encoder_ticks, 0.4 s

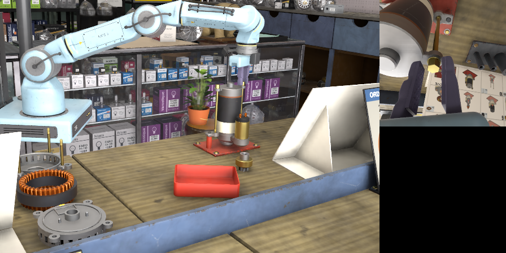R joints 1 62 -13 33 -21 104 -7, 760 -52 224, 0 -1 -100, 56 83 -1, 24. Torso joints 582. Base. Camera 615 -1600 527, -2 96 -29, 100 3 3
2057,2755,1897,2418,1804,3233,1973,24,582,0,0,2048

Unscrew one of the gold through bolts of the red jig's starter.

2051,2787,1803,2357,1866,3290,2488,24,582,0,0,2048
